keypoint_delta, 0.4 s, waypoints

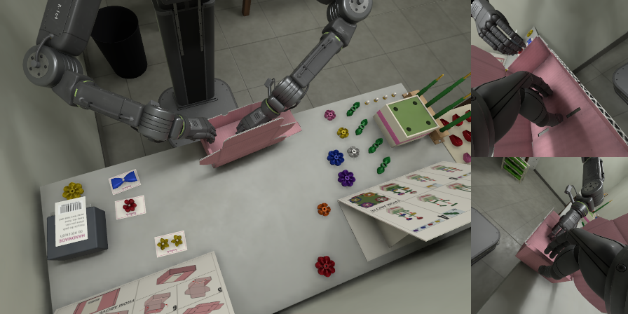R -55 717 352, 2 100 1, 90 -2 43, 24, tips 12 21 105, 18 58 106, 3 58 105, -11 58 102, -23 60 92. L 101 789 413, 0 100 -1, 89 0 46, 43, tips 13 -11 104, 17 -65 105, 4 -68 105, -11 -68 102, -23 -70 92. Base. Camera 1584, 7 93 37, 100 -7 0

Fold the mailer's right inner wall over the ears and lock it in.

R501513499491499497500500500t500500500m500501499r500502500l500500500 L501512500483500493510499507t499486499i501497500m499499501r500500500 B500500500
